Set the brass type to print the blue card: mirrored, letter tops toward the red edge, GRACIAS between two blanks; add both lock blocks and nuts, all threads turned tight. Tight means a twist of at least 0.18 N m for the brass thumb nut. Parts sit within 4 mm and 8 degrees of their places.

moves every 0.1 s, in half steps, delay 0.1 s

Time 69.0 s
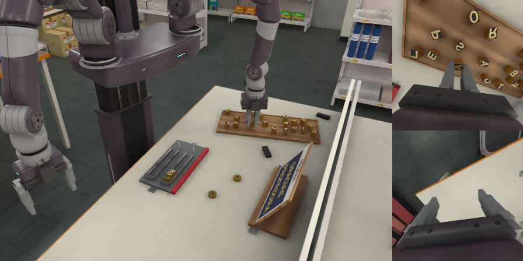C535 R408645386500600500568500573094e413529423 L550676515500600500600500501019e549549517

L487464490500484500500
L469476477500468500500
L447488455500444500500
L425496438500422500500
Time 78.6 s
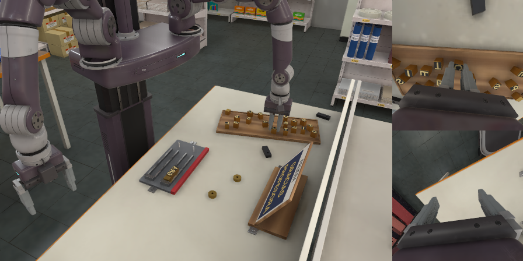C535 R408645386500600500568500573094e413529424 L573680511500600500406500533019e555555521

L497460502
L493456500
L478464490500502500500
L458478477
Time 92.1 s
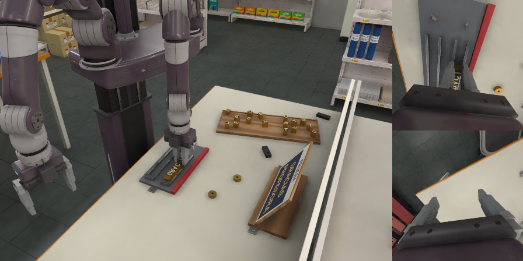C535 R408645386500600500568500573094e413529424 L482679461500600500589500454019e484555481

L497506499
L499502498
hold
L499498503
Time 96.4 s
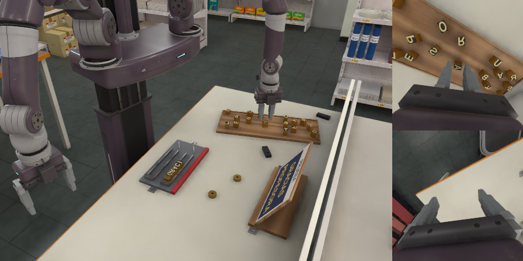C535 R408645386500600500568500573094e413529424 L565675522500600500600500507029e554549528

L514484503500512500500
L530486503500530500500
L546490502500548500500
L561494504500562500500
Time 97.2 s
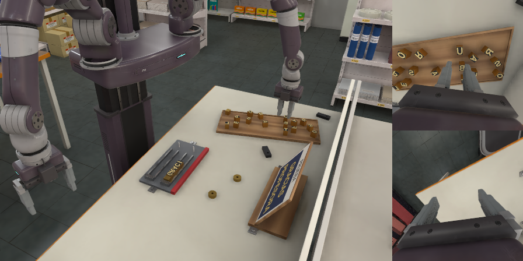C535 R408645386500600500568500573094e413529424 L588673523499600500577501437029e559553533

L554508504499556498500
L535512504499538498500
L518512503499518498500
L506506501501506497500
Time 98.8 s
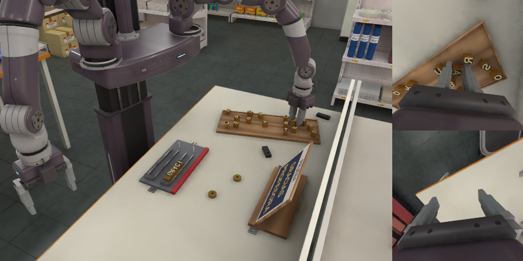C535 R408645386500600500568500573094e413529424 L596681523500600500555500416029e561564534

hold
L498498501500500500471
hold
hold
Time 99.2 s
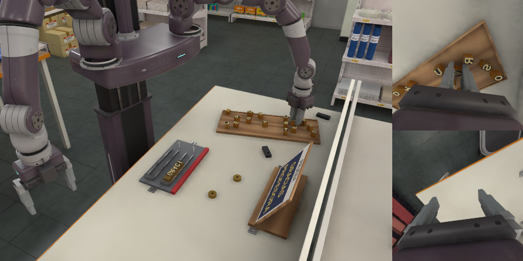C535 R408645386500600500568500573094e413529424 L596681523500600500555500416019e561564534

hold
L499496503
L499486503
L498474501
L498462501
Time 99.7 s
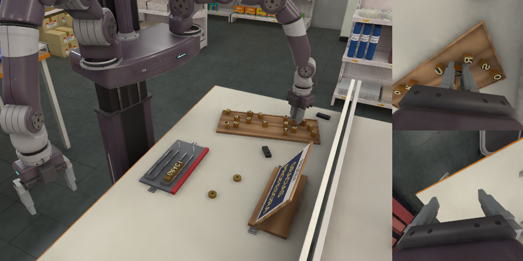C535 R408645386500600500568500573094e413529424 L596678523500600500555500416019e561561534

L494454499
L478462490500498500500
L454476479500494500500
L430488466500492500500
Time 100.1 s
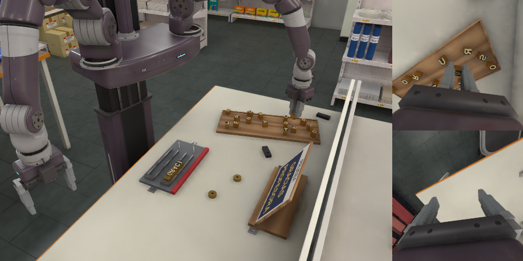C535 R408645386500600500568500573094e413529424 L589670519501600500557500418019e558553532

L413494457500490500500
L405498453498488501500
L404498451499486503500
L404498451499486503500
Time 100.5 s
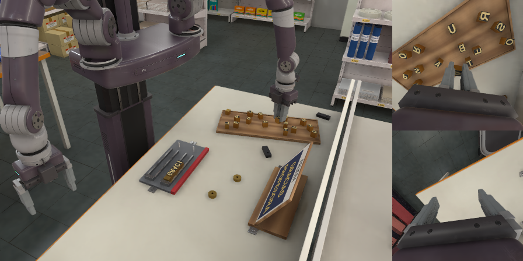C535 R408645386500600500568500573094e413529424 L571670510501600500564500423019e551547522

L402500452498488501500
L401500453500488500500
L403498454500488500500
L404498451498486501500
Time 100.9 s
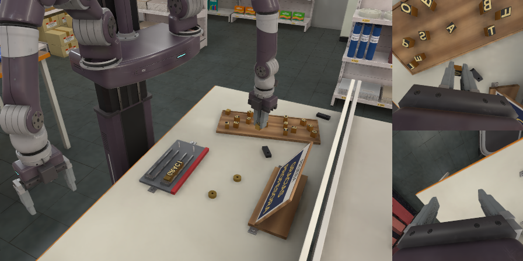C535 R408645386500600500568500573094e413529424 L550670499501600500571500429019e539544509

L402500452499486503500
L402500452501488502500
Re500498500 L404500451500488500500e418502454
L406498450500486500500e412502465
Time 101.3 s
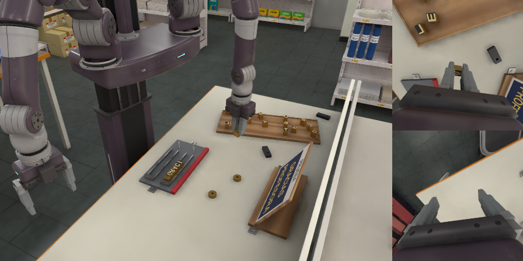C535 R408645386500600500568500573094e413529424 L529670489500600500577500436019e524544497

Re500502500 L409498451500486500500e413502469
L409498451500488500500e414502466
L407498449500488500500e413504469
L405498448500488500500e413504476
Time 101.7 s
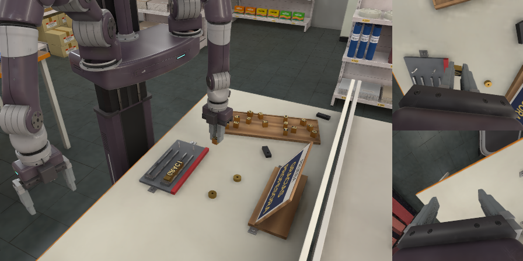C535 R408645386500600500568500573094e413529424 L509670478500600500583500444019e506544490

Re499502498 L403498449500488500500e414508482
L407502452500488500500
L415508458498488501500
L439512469498492501500
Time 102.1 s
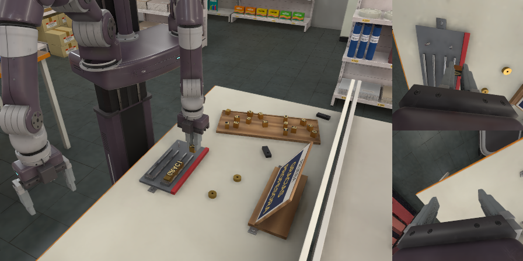C535 R407645386500600500568500573094e413529424 L489671468501600500588499452019e488547486

L466512483498494501500
L487508494
hold
hold
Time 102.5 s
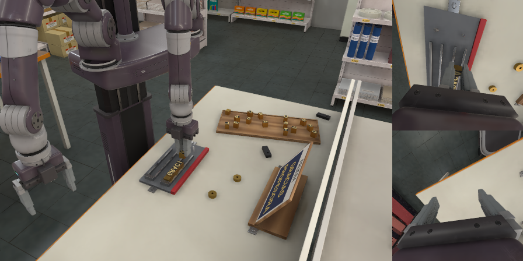C535 R408645386500600500568500573094e413529424 L484673465500600500589500454019e485549485

hold
L498506501
L500516500
L500520500
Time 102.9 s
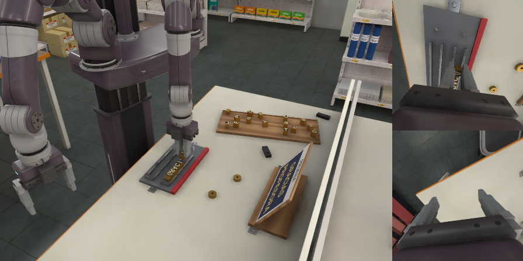C535 R408645386500600500568500573094e413529424 L484676465500600500589500454019e485551485

L500522500
L498518501
L497514499
L496508498
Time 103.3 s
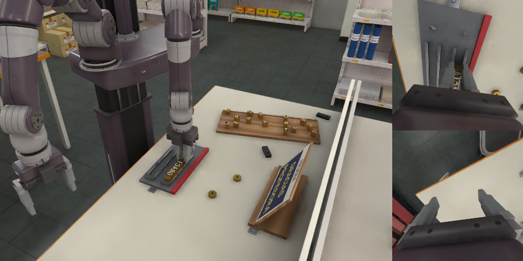C535 R408645386500600500568500573094e413529424 L484679464500600500589500454019e485555484

L496504498
hold
L500500500
hold
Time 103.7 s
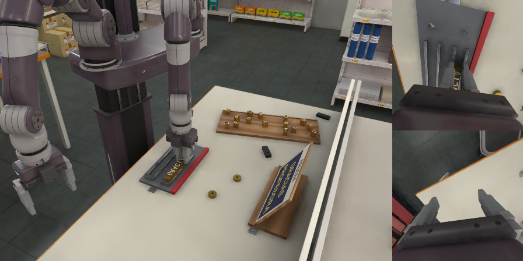C535 R408645386500600500568500573094e413529424 L483680464500600500589500454019e484556483

hold
L499498503
hold
hold
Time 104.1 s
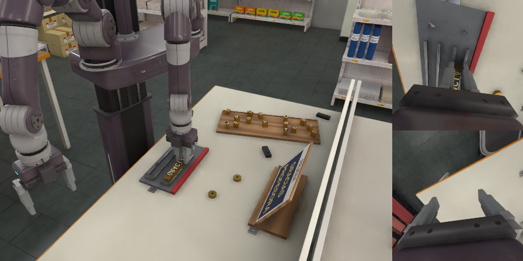C535 R408645386500600500568500573094e413529424 L483680464500600500589500454019e484556484

hold
L499498503500500500510
hold
hold
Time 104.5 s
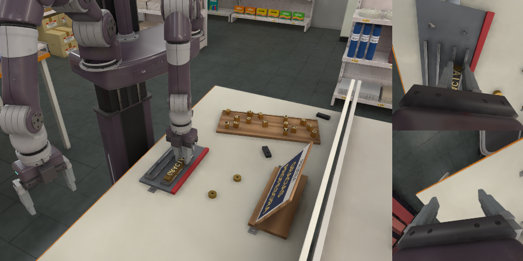C535 R408645386500600500568500573094e413529424 L483680464500600500589500454029e484556483

L501498502
hold
hold
L499492503
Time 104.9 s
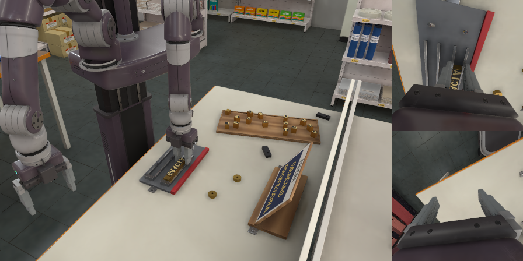C535 R408645386500600500568500573094e413529424 L484680464500600500589500454029e485556483

L499482503
L500472504
L504466507500498500500
L514468515500492500500
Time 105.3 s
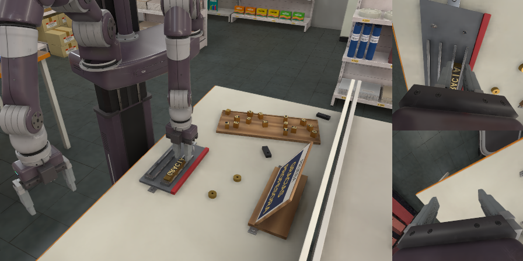C535 R408645386500600500568500573094e413529424 L484675464500600500589500455029e485551485

L531480535500478500500
L553492556500464500500
L572498575500454500500
Re500502500 L582498588500446500500e579490510
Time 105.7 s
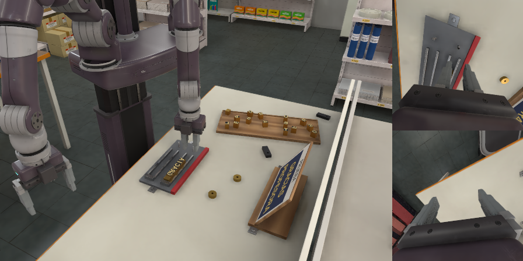C535 R408645386500600500568500573094e413529424 L495672475500600500598500478029e494546488

Re501502502 L587498592500442500500e591492510
L588500594500442500500
L588500594502442499500
L587498592502442499500
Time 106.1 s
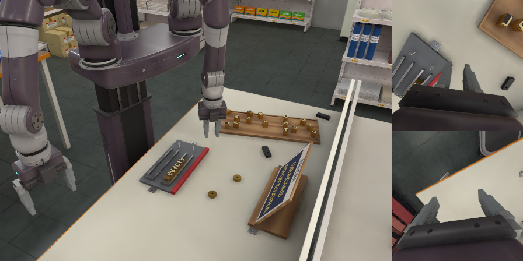C535 R408645386500600500568500573094e413529424 L514672494499600500598501521029e516545494

L588500594502442499500
L588500594501442497500
L587500592501442497500
L584500587501444497500
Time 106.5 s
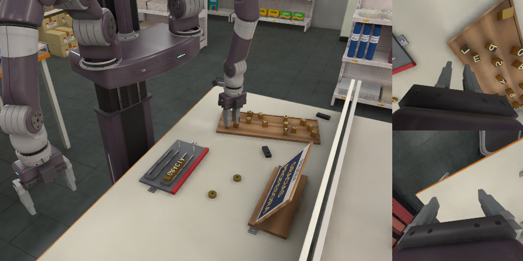C535 R408645386500600500568500573094e413529424 L534672514499600499580501561029e539546512

L577506579502450499500
L562510563502460499500
L537512538502476499500
L518512517501488497500
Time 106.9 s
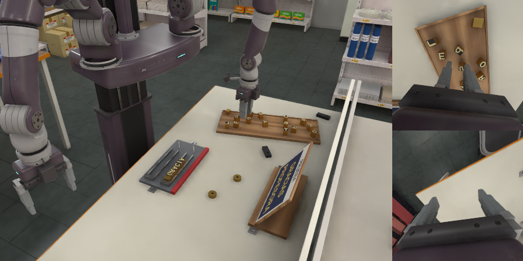C535 R408645386500600500568500573094e413529424 L547674528499600499559501581029e550547527

L506506506
hold
hold
hold
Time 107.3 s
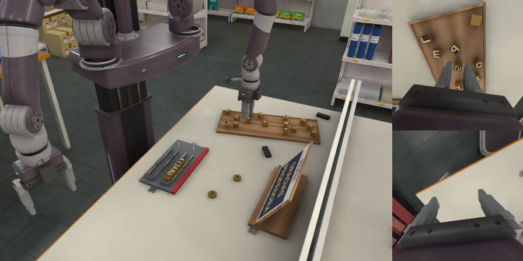C535 R408645386500600500568500573094e413529424 L548675528500600500557500582029e550548528

L499502503
L502506503
L503508505
L502510503
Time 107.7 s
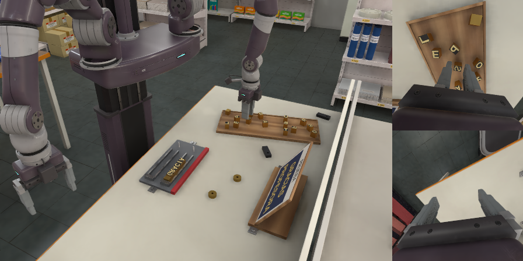C535 R408645386500600500568500573094e413529424 L548677529500600500557500582029e551550528

L499510503
L499510503
L499510503
L499510503
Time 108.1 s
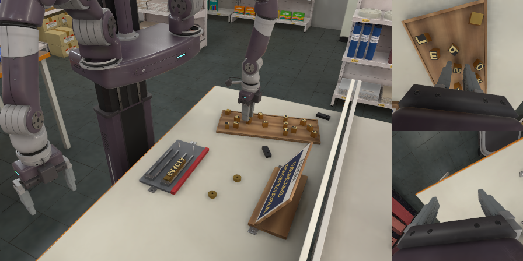C535 R408645386500600500568500573094e413529424 L548679529500600500557500582029e551552528

L501510502
L501508502
hold
hold
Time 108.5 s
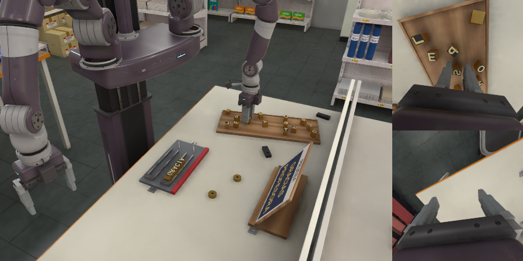C535 R408645386500600500568500573094e413529424 L548681529500600500557500582029e552554528

L498498501
hold
L499498503500498500471
hold
L499500503500500500500
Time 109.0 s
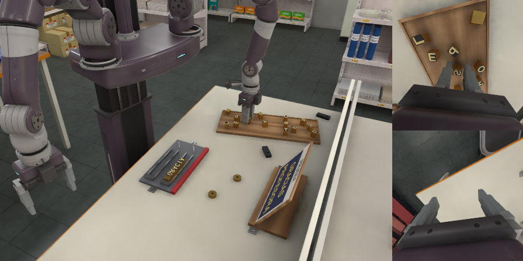C535 R408645386500600500568500573094e413529424 L548681529500600500556500583019e552554528

hold
L498494501
L498482501
L501470502
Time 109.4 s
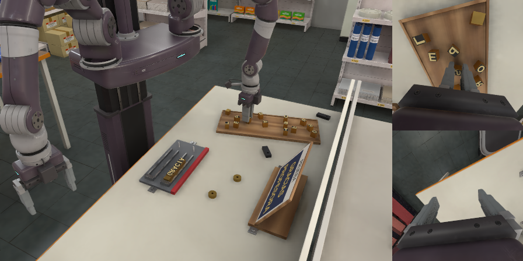C535 R408645386500600500568500573094e413529424 L548678529500600500556500583019e551552528

L499458503
L492456495500504500500
L480468482500514500500
L459482464501528502500
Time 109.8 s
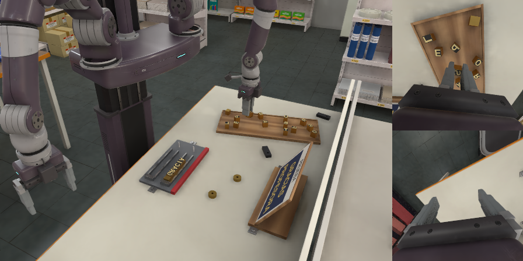C535 R408645386500600500568500573094e413529424 L546671527501600500560500580019e548544526

L436492441501542502500
L421498422498554501500
L413500415498560501500
L408498416498560501500
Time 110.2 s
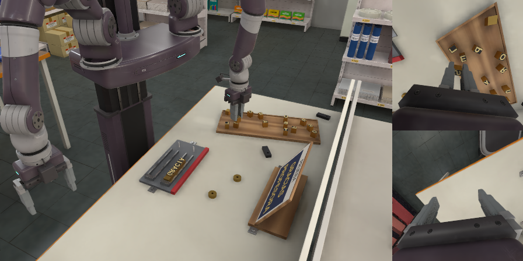C535 R408645386500600500568500573094e413529424 L530670511501600501585499552019e533543507

L405498415497562502500
L408500416498562504500
L409500413499564503500
L411500412498564501500
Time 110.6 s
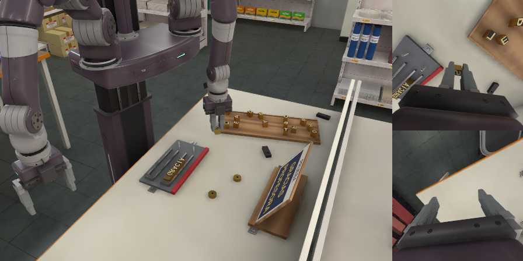C535 R408645386500600500568500573094e413529424 L509670491500600501600499508019e509543492

L411500412498562501500
L415502416498558501500
L426504426498552501500
L442510444498540501500
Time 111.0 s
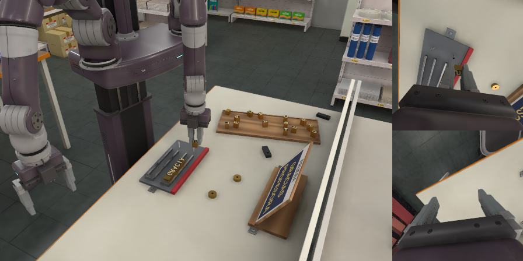C535 R407645386500600500568500573094e413529424 L491671473500600501594500465019e491545486

L463512466498524501500
L483510484498512501500
hold
hold
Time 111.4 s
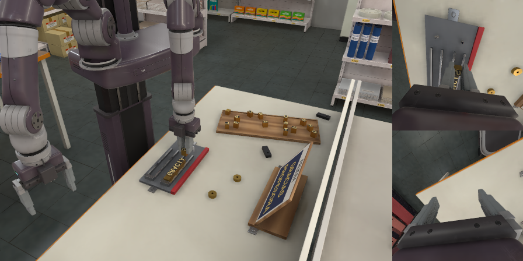C535 R408645386500600500568500573094e413529424 L486673468500600500589500454019e487548485

hold
hold
L498508501
L499516498
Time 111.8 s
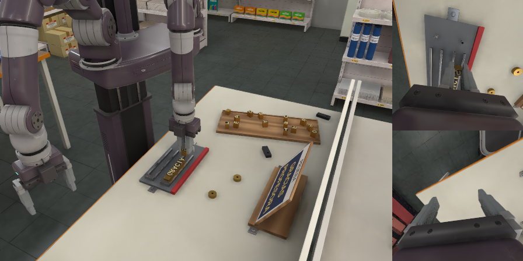C535 R408645386500600500568500573094e413529424 L486674468500600500589500454019e486549485

L500520500
L500522500
L497518499
L497512499
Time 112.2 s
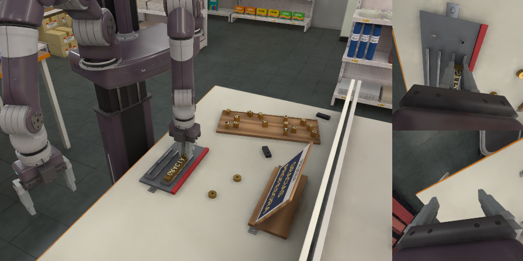C535 R408645386500600500568500573094e413529424 L486679468500600500589500454019e486553483

L499508498
L499506498
L497502499
hold
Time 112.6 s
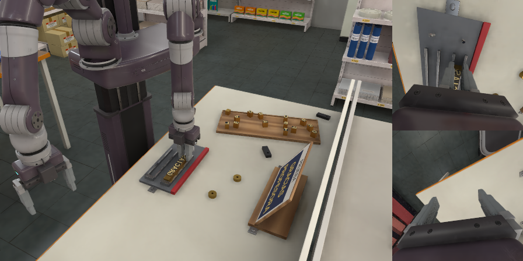C535 R408645386500600500568500573094e413529424 L485680467500600500589500454019e486555483

hold
hold
L499498503
hold
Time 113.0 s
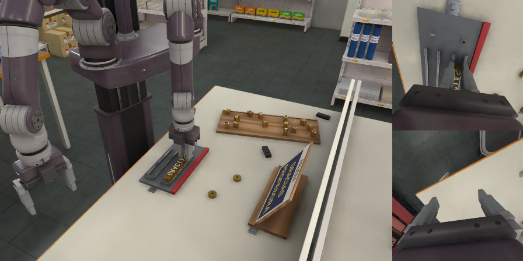C535 R408645386500600500568500573094e413529424 L485680467500600500589500454019e486555483

hold
hold
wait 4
L499498503500500500510
hold
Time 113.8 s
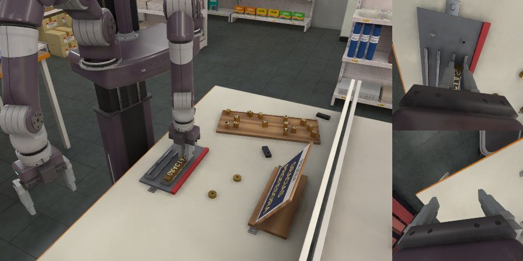C535 R408645386500600500568500573094e413529424 L485680467500600500589500454019e486555483

L499500498
hold
hold
hold
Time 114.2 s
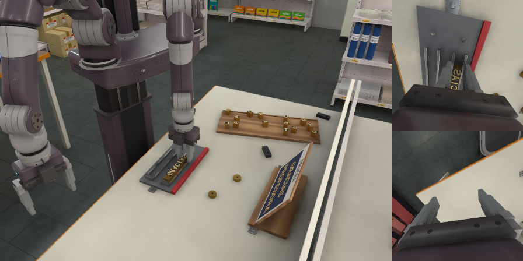C535 R408645386500600500568500573094e413529424 L485680467500600500589500454029e486555483

L499498503
L499490503
L499478503
L500470504
L502464508500498500500
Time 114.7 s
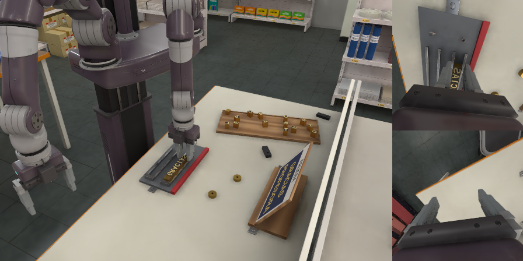C535 R408645386500600500568500573094e413529424 L485677467500600500589500454029e486551484

L514470527500488500500
L527484551500474500500
L539494579500460500500
L549498599500450500500
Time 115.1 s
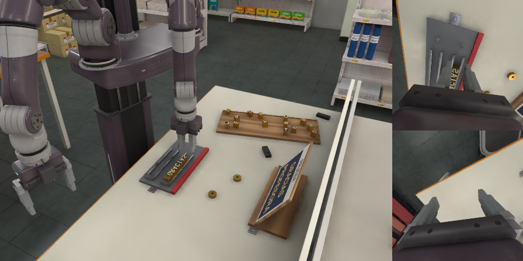C535 R408645386500600500568500573094e413529424 L489672474500600500594500467029e491546487

L556500611500444500500
L559500614500442500500
L559498614502440499500
L559498614502440499500
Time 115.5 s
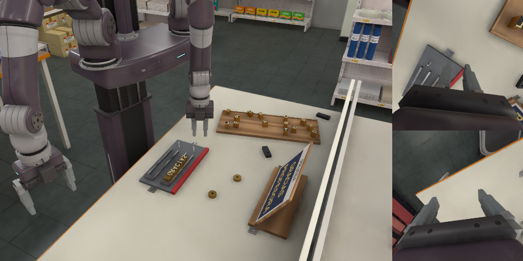C535 R408645386500600500568500573094e413529424 L502672497499600499600501509029e507546493

L559500614502440499500
L559500614502442499500
L559500614501442497500
L559500614501440497500
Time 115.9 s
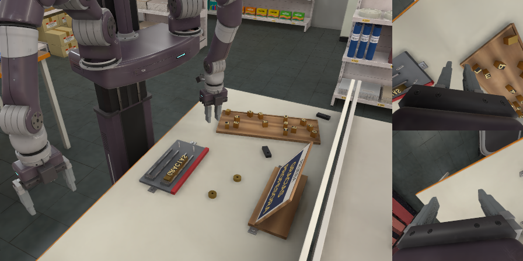C535 R408645386500600500568500573094e413529424 L515672522499600500586501551029e533549511

L555502605502444499500
L549508594502452499500
L536512570502464499500
L520514540503480498500
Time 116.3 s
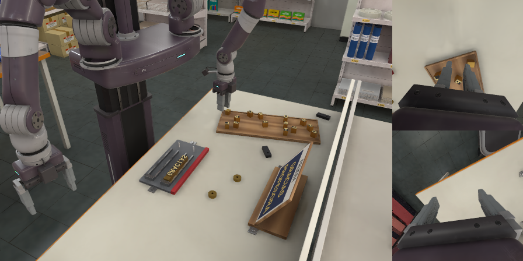C535 R408645386500600500568500573094e413529424 L526674543499600499560501580029e550551540

L510510517503492498500
hold
L501500502
hold
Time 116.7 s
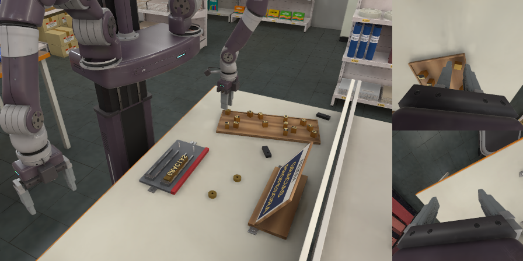C535 R408645386500600500568500573094e413529424 L528675546500600500555500584029e551552542

hold
L500504504
L500510504
L500516504
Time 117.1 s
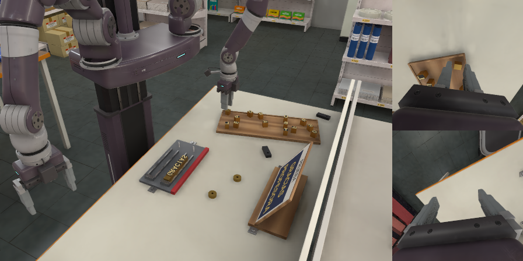C535 R408645386500600500568500573094e413529424 L528676547500600500555500584029e551554542

L499518503
L499518503
L499514503
L499508503
